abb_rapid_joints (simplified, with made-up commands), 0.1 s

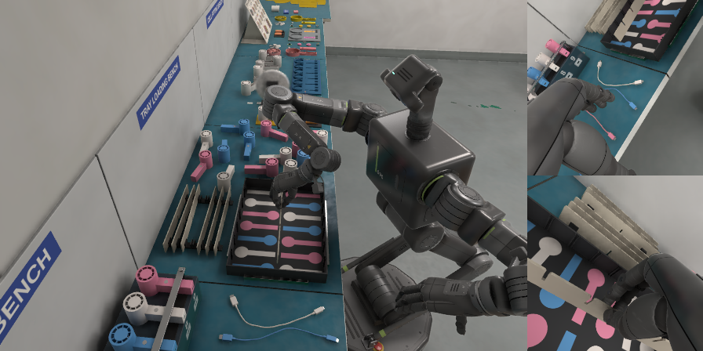R joints 109 25 -97 130 61 -108 123, 417 -83 897, 8 -6 -100, 92 -39 10, 0, tips 14 41 124, 24 53 126, 6 54 125, -10 42 56, -22 42 51. L joints 114 107 -70 112 125 -95 -36, 276 441 1030, 0 0 -100, -62 78 0, 96, tips 15 12 123, 21 -106 124, 4 -106 125, -13 -107 122, -28 -104 102. Torso joints 197. Base. Camera 727 725 1736, -23 -74 -64, -96 29 0
T_ROB_R: MoveAbsJ [108.5,25.1,-97.1,129.8,61.5,-107.9,123.2], v10, fine, tool0;
T_ROB_R: g_MoveTo 0.0;
T_ROB_R: Set_thumb [14.4,41.4,124.1];
T_ROB_R: Set_index [23.7,53.4,125.5];
T_ROB_R: Set_middle [5.8,53.9,125.1];
T_ROB_R: Set_ring [-10.2,42.2,56.3];
T_ROB_R: Set_little [-21.8,41.5,50.9];
T_ROB_L: MoveAbsJ [113.8,107.3,-70.3,112.3,124.8,-94.8,-35.7], v10, fine, tool0;
T_ROB_L: g_MoveTo 96.0;
T_ROB_L: Set_thumb [15.0,12.0,123.1];
T_ROB_L: Set_index [21.1,-105.7,124.2];
T_ROB_L: Set_middle [4.0,-106.2,125.3];
T_ROB_L: Set_ring [-12.5,-106.9,121.5];
T_ROB_L: Set_little [-28.1,-104.4,102.2];
Set_torso [197.0];
Set_base [0.0,0.0,0.0];

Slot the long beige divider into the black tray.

T_ROB_R: MoveAbsJ [109.7,24.5,-100.5,129.8,61.6,-105.3,125.2], v150, fine, tool0;
T_ROB_R: Set_thumb [17.7,65.3,113.5];
T_ROB_R: Set_index [20.8,41.1,120.4];
T_ROB_R: Set_middle [5.2,42.3,119.1];
T_ROB_R: Set_ring [-10.6,42.5,55.9];
T_ROB_R: Set_little [-21.5,41.5,50.8];
T_ROB_L: MoveAbsJ [113.8,107.3,-70.3,112.4,124.8,-94.7,-35.7], v10, fine, tool0;
